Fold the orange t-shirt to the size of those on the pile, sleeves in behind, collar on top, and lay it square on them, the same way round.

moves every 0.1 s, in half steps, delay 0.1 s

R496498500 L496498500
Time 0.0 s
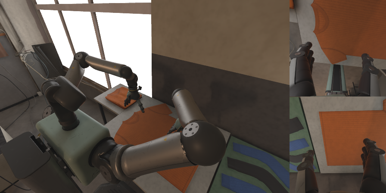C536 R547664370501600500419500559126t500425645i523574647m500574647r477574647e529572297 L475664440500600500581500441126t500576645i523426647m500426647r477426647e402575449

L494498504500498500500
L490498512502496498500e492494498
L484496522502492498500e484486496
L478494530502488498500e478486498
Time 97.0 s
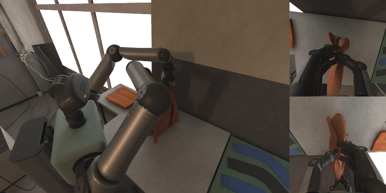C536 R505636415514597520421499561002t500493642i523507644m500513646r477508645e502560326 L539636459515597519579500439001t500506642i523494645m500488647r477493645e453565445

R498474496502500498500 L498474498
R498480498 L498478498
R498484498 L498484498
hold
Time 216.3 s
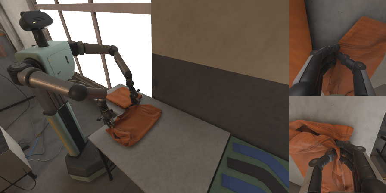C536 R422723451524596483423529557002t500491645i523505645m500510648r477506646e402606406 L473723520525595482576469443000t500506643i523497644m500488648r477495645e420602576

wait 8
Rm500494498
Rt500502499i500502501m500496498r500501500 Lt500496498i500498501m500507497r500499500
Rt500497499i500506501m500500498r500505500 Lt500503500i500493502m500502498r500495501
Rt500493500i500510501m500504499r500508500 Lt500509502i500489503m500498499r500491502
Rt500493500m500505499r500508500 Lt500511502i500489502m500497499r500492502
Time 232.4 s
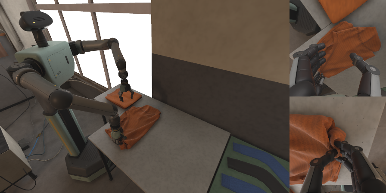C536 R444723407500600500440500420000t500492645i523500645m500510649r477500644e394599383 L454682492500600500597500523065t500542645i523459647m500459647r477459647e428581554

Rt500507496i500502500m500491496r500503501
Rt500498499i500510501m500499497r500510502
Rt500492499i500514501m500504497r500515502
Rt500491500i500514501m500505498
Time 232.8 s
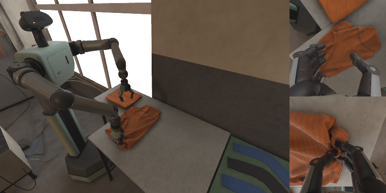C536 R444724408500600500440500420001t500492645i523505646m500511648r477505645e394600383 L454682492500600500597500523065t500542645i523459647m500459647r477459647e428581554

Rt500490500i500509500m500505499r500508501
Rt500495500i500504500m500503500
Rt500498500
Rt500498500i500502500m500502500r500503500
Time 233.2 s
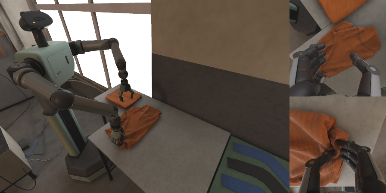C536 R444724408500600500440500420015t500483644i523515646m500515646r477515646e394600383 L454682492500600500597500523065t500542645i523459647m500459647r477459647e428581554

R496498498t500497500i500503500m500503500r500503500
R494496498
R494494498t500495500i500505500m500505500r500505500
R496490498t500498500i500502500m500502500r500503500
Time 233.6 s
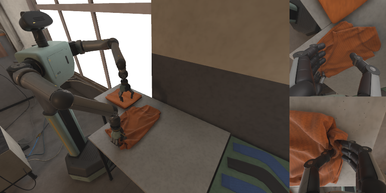C536 R443723407500600500440500420020t500480644i523518646m500518646r477518646e394599382 L454682492500600500597500523065t500542645i523459647m500459647r477459647e428581554

R496486498t500495500i500505500m500505500r500505500
R496480498t500498500i500502500m500502500r500502500
R496472498t500495500i500505500m500505500r500505500
R498464500t500498500i500502500m500502500r500502500
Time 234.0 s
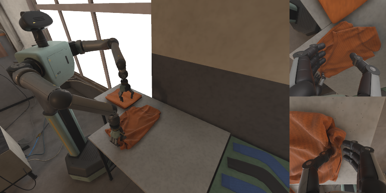C536 R443719407500600500440500420028t500477644i523522646m500522646r477522646e393596380 L454682492500600500597500523065t500542645i523459647m500459647r477459647e428581554

R500458504t500495500i500505500m500505500r500505500
R504454512500498500500t500498500i500502500m500502500r500502500
R510454520t500495500i500505500m500505500r500505500
R514460524500500500500t500494500i500506500m500505500r500505500
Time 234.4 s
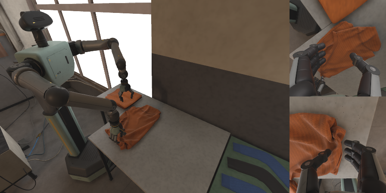C536 R444710409500600500441500419036t500473645i523526646m500526646r477526647e393591379 L454682492500600500597500523065t500542645i523459647m500459647r477459647e428581554

R510476518i500505500m500505500
R502490506
hold
hold
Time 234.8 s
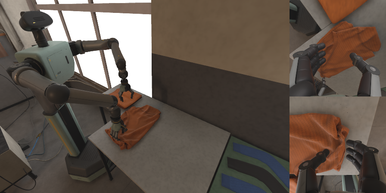C536 R446707411500600500441500420045t500468645i523531646m500531646r477530647e394589380 L454682492500600500597500523065t500542645i523459647m500459647r477459647e428581554

R498498500
L498502502
R498496502e500508502 L498508502e500512498
Re500512498 L498516502e502520496
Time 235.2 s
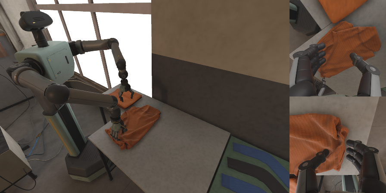C536 R446707411500600500441500420046t500468645i523531646m500531646r477531647e394590380 L454683492500600500597500523065t500542645i523459647m500459647r477459647e428582554

Re500514498 L498520500e502524498
Re500514498 L498524500e500528496
Re498514498 L496530500e502534498
Re498516496 L496534502e500538496
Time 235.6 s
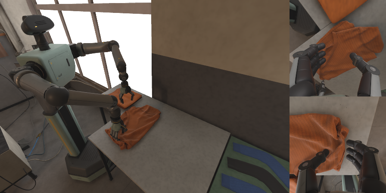C536 R446707411500600500441500420046t500468645i523531646m500531646r477531647e393592378 L453689492500600500597500523065t500542645i523459647m500459647r477459647e428588554

Re498516498 L498536502e500540496
R496498500e498520498 L498540502e500544496
Re498520498 L498538500e500544496
Re498520498 L498538500e500542496
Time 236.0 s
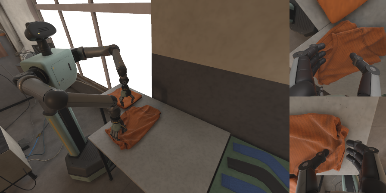C536 R446707411500600500441500420046t500468645i523531646m500531646r477531647e391596377 L454697492500600500597500523065t500542645i523459647m500459647r477459647e428597554

Re498520500 L498540502e500542496
Re498518500 L498536502e500540496
R496498502e498518500 L498532502e500536496
Re500516502 L498528500e500532496
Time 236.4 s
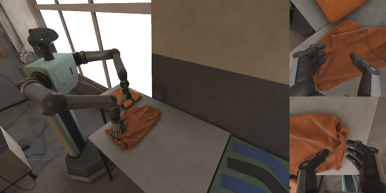C536 R446707411500600500441500420046t500468645i523531646m500531646r477531647e390599375 L454706492500600500597500523065t500542645i523459647m500459647r477459647e428605554

Re502514504 L498524500e500528496
R498500500e502512504 L498518500e500522496
Re504510506 L498512502
L498506502
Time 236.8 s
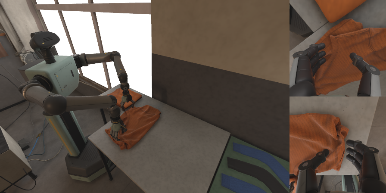C536 R446707411500600500441500420046t500468645i523531646m500531646r477531647e389601375 L454710492500600500597500523065t500542645i523459647m500459647r477459647e428609554

hold
hold
hold
R500500502r500501500 L494498496500498500500
R504500502t500499500i500501500m500501500 L492498492500496500500t500501500e502494490
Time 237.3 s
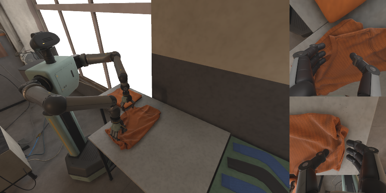C536 R446707411500600500441500420046t500468645i523531646m500531646r477531647e389601375 L453710491500600500597500524065t500542645i523459647m500459647r477459647e428610554

R508500502 L490496488500494500500e502494488
R510500504t500498500i500502500m500502500r500502500 L486494484500490500500e502500486
R512502504 L484494478500488500500e502504480
R516500504t500498500i500502500m500502500r500502500 L482496476500486500500i500499500m500499500r500499500e502504478
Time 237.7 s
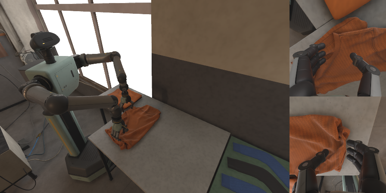C536 R449708411500600500441500420048t500466645i523532646m500532646r477532647e391602377 L451710488500600500595500530065t500542645i523459647m500459647r477459647e428609551

R518502504 L480496472500484500500e502494474
R520502504t500498500i500502500m500502500r500502500 L478494468500484500500e502486470
R520502504t500498500r500502500 L478496468500484500500e500492466
R520502504t500498500i500502500 L478498468500484500500t500501500e502502474
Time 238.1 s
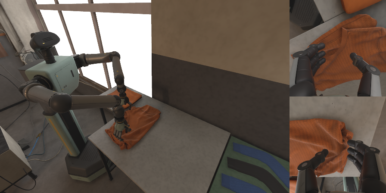C536 R453709412500600500441500420052t500465644i523534646m500534646r477534647e394603381 L447709481500600500591500542066t500543645i523459647m500459647r477459647e428607545

R520500504t500497500i500502500m500502500r500502500 L478498468500484500500e500504470
R520500504 L478496468498484500500
R518504504i500502500m500502500r500502500 L476500468500482500500e500500470
R520500504t500498500m500502500r500502500 L478496468500482500500i500499500m500499500r500499500e498486466
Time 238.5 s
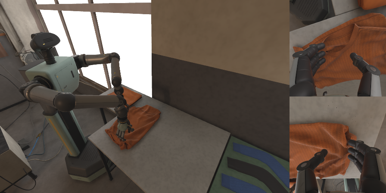C536 R458709412500600500440500420055t500463644i523536646m500536646r477536646e396604385 L443709474500600500585500553066t500543645i523459647m500459647r477459647e428607539

R520502506t500498500i500502500m500502500r500503500 L476500468500484500500
R520504504r500502500 L476500468500484500500
R522500506t500497500i500503500m500502500r500502500 L478498468500486500500
R520502506i500502500 L476502466500486500500t500501500m500499500r500499500
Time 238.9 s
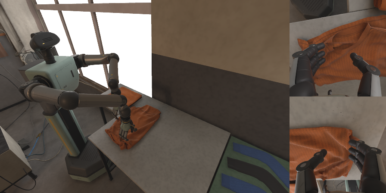C536 R463710413500600500441500420059t500461644i523538646m500537646r477538646e399605390 L438709466500600500578499563067t500543645i523458647m500458647r477458647e428607532

R520500504t500497500i500503500m500503500r500502500 L476502466498484500500
R518500504i500501500m500502500 L476502466498484500500
R518502504t500498500i500502500m500503500r500503500 L478504466500486500500
R520504504m500502500r500502500 L478504466500486500500t500501500i500499500e490500458
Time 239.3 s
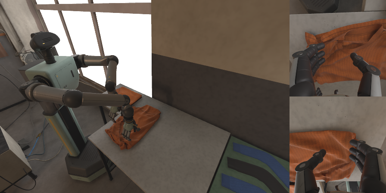C536 R468711414500600500441500420064t500459644i523540646m500540646r477540646e401607395 L434710458500600500570500571068t500544645i523458647m500458647r477458647e427609525

R520502504t500498500i500503500m500502500r500502500 L478506466500486500500e490498460
R516500504i500502500 L480504470500486500500
R512500504t500498500i500502500m500502500r500502500 L480504476500490500500
R512498504 L484502480498492500500
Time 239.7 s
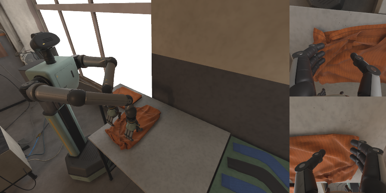C536 R472712414500600500441500420067t500457644i523542646m500542646r477541646e403609401 L430711451500600501563499578069t500544645i523458647m500458647r477458647e425610518

R508500504 L488502484498494500500
R504500504 L492502490500494500500
L494500496
hold
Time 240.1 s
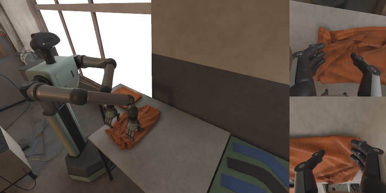C536 R474712415500600500441500419068t500456644i523542646m500542646r477542646e404610403 L428712448500600500559500580069t500544645i523458647m500458647r477458647e424611515

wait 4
R496498502
R496498504 L500500504
hold
hold
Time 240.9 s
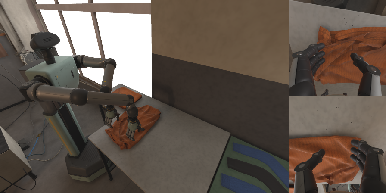C536 R474712415500600500441500420068t500456644i523542646m500542646r477542646e404610403 L428712448500600500560500580069t500544645i523458647m500458647r477458647e424611516

hold
R496500502 L500500504
R496504504 L504504504t500499500i500501500m500501500r500501500
R496512508 L508510506
R498516508t500500501i500499500m500499500r500499500 L510512508
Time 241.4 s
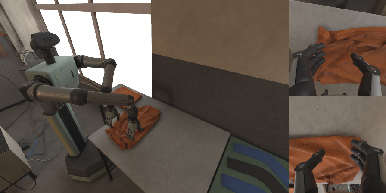C536 R474713415500600500441500420068t500456644i523542646m500542646r477542646e404611404 L429713449500600500559500580068t500544645i523458647m500458647r477458647e424612516

R498518508 L510514508
R496518508 L510518508t500498500i500502500m500501500r500501500
R496520506t500501500m500499500 L508518506t500497500m500502500r500502500
R496520504i500499500m500499500r500499500 L506518506t500499500i500501500m500501500r500501500
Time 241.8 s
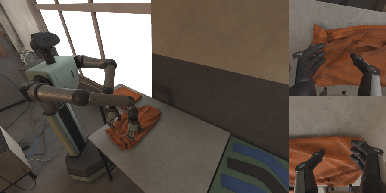C536 R474717417500600500441500420068t500456645i523542646m500542646r477542646e405615406 L432717450500600500559500580067t500543645i523459647m500459647r477459647e424614516

R496520504t500503499i500498500m500498500r500498500 L504518504t500498500i500501500m500501500r500501500
R496520504t500501500i500499500m500499500r500499500 L504518502t500494500i500503500m500503500r500503500
R496520504 L502518502t500498500i500501500m500501500r500501500
R498518502 L500520502t500501500
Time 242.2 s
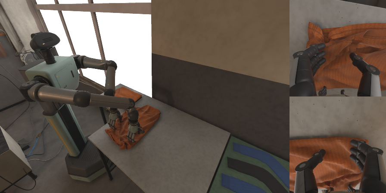C536 R474722417500600500441500420065t500458645i523541646m500541646r477541646e405618407 L433721451500600500559500580062t500540645i523461647m500460647r477460647e424617516

R496518502 L500520502t500502500
R496518502 L500518502t500501500
R496512502t500501500 L498512502
R496508502 L498510502
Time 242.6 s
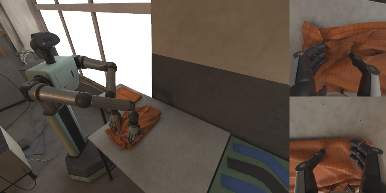C536 R474727417500600500441500419066t500458645i523541646m500541646r477541646e405621409 L433725451500600500560500580062t500541645i523461647m500461647r477461647e424619515

Lm500501500
hold
Rr500499500 Li500501500
Ri500500501
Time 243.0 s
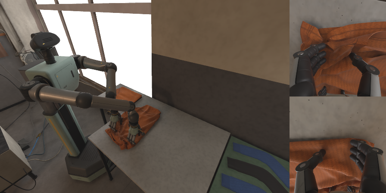C536 R474727418500600500441500419065t500458645i523540647m500541646r477540646e405621409 L433726451500600500560500580061t500541645i523461647m500461647r477461647e424620515

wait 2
Lm500499500
R496500502
R496502500 L498500500i500501500
R496504500
L496500504
L494500506
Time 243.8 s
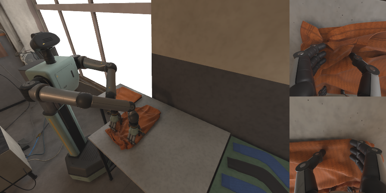C536 R474728417500600500441500420065t500458645i523540647m500541646r477540646e405622410 L433726451500600500560500580062t500541645i523461647m500461647r477461647e424620515

Ri500500499 L492500506
Rm500499500r500500501 L488500508
L488500510i500501500
Rm500499501 L488498510
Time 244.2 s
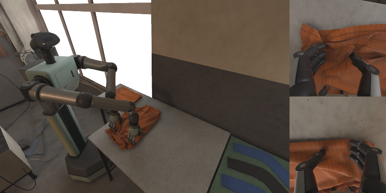C536 R474728417500600500441500420065t500458645i523539646m500540646r477540647e405622410 L432727452500600500560500580062t500541645i523461647m500461647r477461647e424620517

L488498508
L488498508
L488500508i500499500
Rm500500499 L488500510e502498502
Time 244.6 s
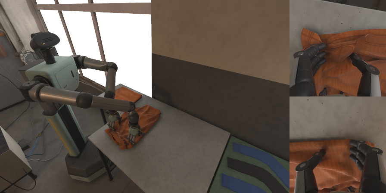C536 R474728417500600500441500420064t500458645i523540646m500540647r477540647e405622410 L429727454500600500559500580062t500541645i523461647m500461647r477461647e425620518

L488498510e502496502
L490498508e500496506
L492498508
L492500506
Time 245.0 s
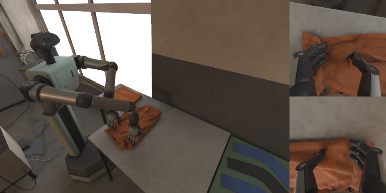C536 R474728417500600500441500419064t500458645i523540646m500540646r477540647e405622410 L427726455500600500560500580062t500541645i523461647m500461647r477461647e425619520

Lm500501500
Rr500500499
hold
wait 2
L498500502
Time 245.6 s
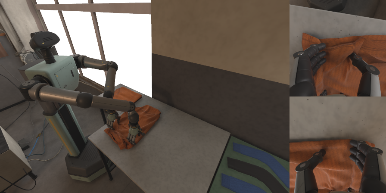C536 R474728417500600500441500419064t500458645i523540646m500540646r477540646e405622410 L427727455500600500560500580062t500541645i523461647m500461646r477461647e425619520

Rm500500501 L498502502
Rr500500501 L496504504
R496500502 L494502506
Rr500499501 L492500508m500500501
L492498506r500501500
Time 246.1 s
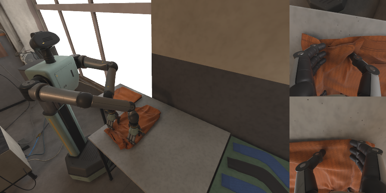C536 R474728417500600500441500419064t500458645i523540646m500540647r477540646e405622410 L426727456500600500559500580061t500541645i523461647m500461646r477461647e425620521

L492500506
hold
L494502504
R496502502 L496504502
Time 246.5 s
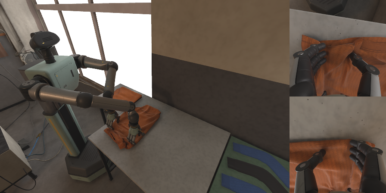C536 R474728417500600500441500419064t500458645i523540646m500540647r477540647e405622410 L425727457500600500560500580061t500541645i523461647m500461647r477461647e425620521

Rm500500499 Lm500499499
L498504502
hold
Rm500501500
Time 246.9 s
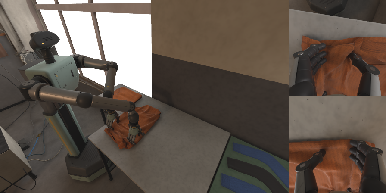C536 R474728418500600500441500419064t500458645i523540646m500540646r477540647e405622411 L425728457500600500560500580061t500541645i523461647m500461646r477461646e425620521

hold
Lt500501500
Rt500502500i500498500m500498500r500498500 Lt500499500i500502500m500501501r500502500
Ri500499500m500499500r500499500 Lt500497500
Rt500506499i500497500m500497500r500497499 Lt500493499i500504500m500503500r500504500
Rt500511499i500495500m500494500r500494500 Lt500488499i500505500m500506500r500506500
Rt500512499i500494500m500493500r500493500 Lt500488498i500506499m500507499r500507499
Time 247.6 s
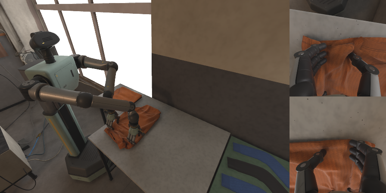C536 R474728418500600500441500419057t500463644i523537646m500538646r477538646e405622411 L425728457500600500560500580054t500536644i523464647m500463646r477464646e425620521

Rt500511499i500493500m500493500r500493500 Lt500489498i500506499m500507499r500507499
Rt500509498i500493499m500493499r500492499 Lt500493499i500506500m500506500r500507500
Rt500506499i500493500m500494500 Lt500497500i500504500
Rt500503500r500495500 Lt500500501
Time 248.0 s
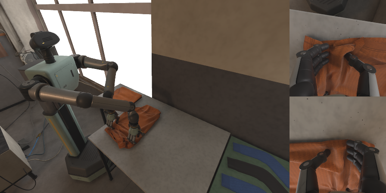C536 R474728418500600500441500419039t500473643i523529646m500530646r477530645e405622410 L425728457500600500560500580039t500526643i523470646m500470646r477470646e425620521

Rt500500501i500499500r500498500 L500502502t500502501r500501500
Rt500497501m500499500r500500501 Lt500503501
Rt500496501i500501500m500500501 Lt500503501
Rt500498501i500499501m500499500r500500501 Lt500501501
Rt500501500i500500501 Lm500500501
Rt500506499i500498500m500497499r500498500 Lt500495499i500502500m500502500r500502500
Rt500510498i500496499m500495499r500495499 Lt500491498i500504500m500504500r500505500
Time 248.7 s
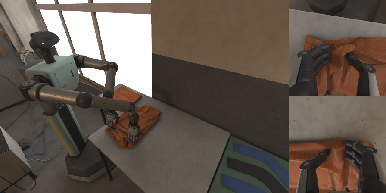C536 R474728418500600500441500420039t500472644i523528647m500528646r477529646e405622410 L425728457500600500560500580040t500528645i523471646m500470646r477471646e425620521

Rt500511498i500495499m500495499r500495499 L500502502t500490497i500505499m500505499r500506499
Rt500509498i500495499m500495499r500495499 Lt500491498i500505499m500506499r500506499
Rt500507498i500495499m500495499r500495499 Lt500493498i500505499m500505499r500505499
Rt500506499i500495500m500495500r500495500 Lt500495499i500504500m500505500r500504500
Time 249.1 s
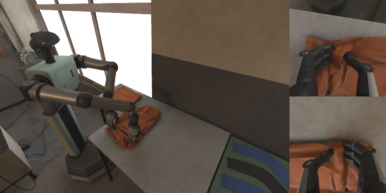C536 R474728418500600500441500419024t500481643i523523646m500523645r477524645e405622410 L425728457500600500560500580027t500520642i523476645m500475645r477476645e425620521

Ri500496500 L500500502t500495499i500504500m500504500r500504500
Rt500504499i500497500m500496500r500497500 Lm500504500r500504500
Rt500504500i500496500m500496500r500496500 Lt500496500i500503500r500504500
Rm500496500 Li500503500m500504500r500504500
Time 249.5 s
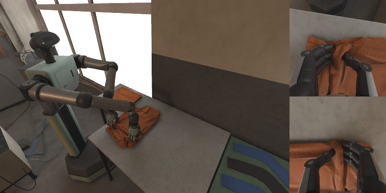C536 R474728418500600500441500419015t500486642i523519646m500519645r477520645e405622410 L425728457500600500560500580019t500515642i523479645m500479645r477479646e425620521

Rt500504500i500497500r500497500 Lt500496500i500504500r500504500
Rt500505499i500496499m500496499r500497499 Lm500504500
Rr500496499 Lt500496499i500504499r500504499
Rt500504499m500496500 Lt500496499m500504499r500504499
Rt500504499i500497500r500497500 Lt500496499i500503499m500504499r500504499
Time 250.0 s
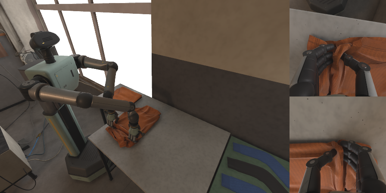C536 R474728418500600500441500419008t500490642i523515645m500515645r477515645e405622410 L425728456500600500560500580014t500513642i523483645m500481645r477482645e425620521

Rm500497500 Lt500496499i500503500
Rt500504499i500497500m500496499r500498500 Lt500496499m500504500r500503500
Rt500504499r500497500 Lr500503500
Ri500497499m500496499 Lt500496499i500503500r500503500
Rt500505498 Lt500496499m500504499
Ri500497499m500496499r500497499 Lt500496499i500503499m500504499r500503499
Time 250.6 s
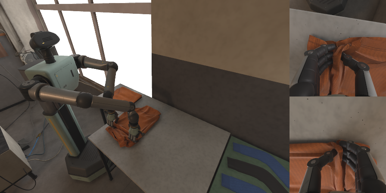C536 R474728418500600500441500419005t500491642i523512645m500513646r477512645e405622410 L425728457500600500560500580009t500510642i523486645m500484646r477486645e425620521

Lt500496499m500505499r500503499
Li500503499
Lt500496499r500503500
Rm500496499 Lt500495499
hold
Lt500495498m500505499r500503499
Lt500495498i500503500
R498492502 L500496502
R498484502 L500488502i500503499r500503499
R498474504 L500476504t500495498i500503499m500506499
